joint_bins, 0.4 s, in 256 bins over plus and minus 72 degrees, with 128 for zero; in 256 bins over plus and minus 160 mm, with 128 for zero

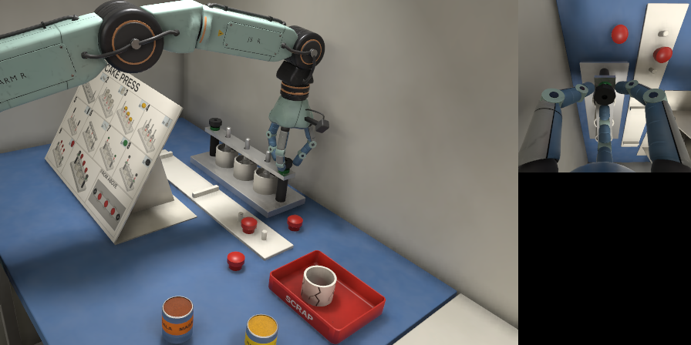R joints 11 60 35 1 79 -161, 672 -130 124, -1 0 -100, -87 50 0, 37, tips 0 -26 147, 23 13 147, -24 14 147. Torso joints 295. Base. Camera -19 -799 595, 60 65 -47, 76 -64 9

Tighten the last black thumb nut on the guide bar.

128 127 130 128 127 157 22 128 137 122 116 121 119 141 121 119 128 128 128 128
